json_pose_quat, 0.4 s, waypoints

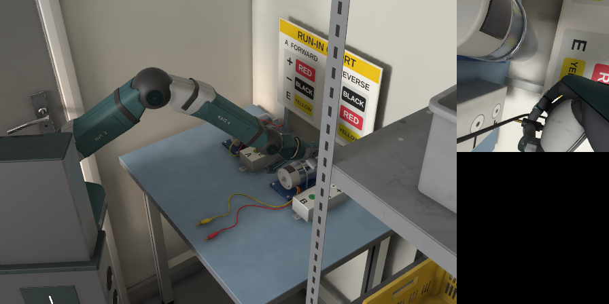R 176 -758 103, -43 -70 -58, 84 -54 3, 1, tips 18 34 107, 19 54 110, 6 46 62. Base. Camera -992 -444 1074, 80 0 -60, -3 -100 -3
{"arm": {"position": [0.176, -0.758, 0.103], "rotation": [0.230, 0.782, 0.421, -0.398], "gripper": 0.001, "thumb": [0.018, 0.034, 0.107], "index": [0.019, 0.054, 0.110], "middle": [0.006, 0.046, 0.062]}, "base": [0.000, 0.000, 0.000]}

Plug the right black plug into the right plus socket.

{"arm": {"position": [0.179, -0.760, 0.082], "rotation": [0.236, 0.790, 0.411, -0.390], "gripper": 0.000, "thumb": [0.019, 0.045, 0.100], "index": [0.022, 0.040, 0.100], "middle": [0.007, 0.046, 0.062]}}
